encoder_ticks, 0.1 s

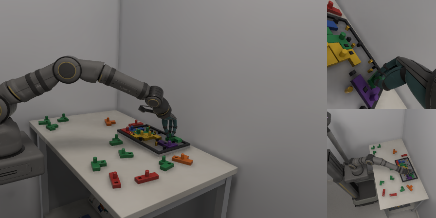R joints 26 53 -2 60 41 39 -65, 648 -213 62, 9 -4 -100, 98 20 8, 6, tips 13 29 104, 20 47 106, 6 48 105. Torso joints 524. Base. Camera -58 -972 435, 64 73 -25, 76 -64 7
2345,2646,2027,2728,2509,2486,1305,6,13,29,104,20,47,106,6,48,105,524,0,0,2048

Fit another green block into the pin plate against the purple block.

2345,2657,2029,2729,2513,2476,1297,0,13,35,102,19,43,104,5,45,104,525,0,0,2048
